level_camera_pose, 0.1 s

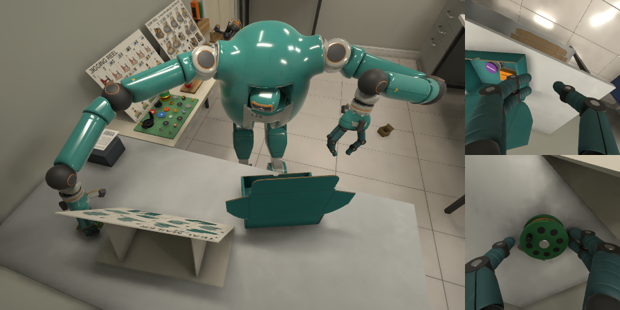R -528 773 366, -11 99 -8, 52 -1 -85, 87, tips 0 -54 146, 12 50 147, -12 50 147. L 341 623 526, -12 97 -22, 99 13 1, 34, tips 0 26 145, 12 -25 147, -12 -25 146. Base. Camera 1580, -3 77 64, 100 4 0
R368693341489599492552499415087t500500500i500500500m500500500 L585656382488597478599513501034t500500500i500500500m500500500 B500500500

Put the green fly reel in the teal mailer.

R368695341489599492552499415080t500502500i500496500m500495500 Lm500499500
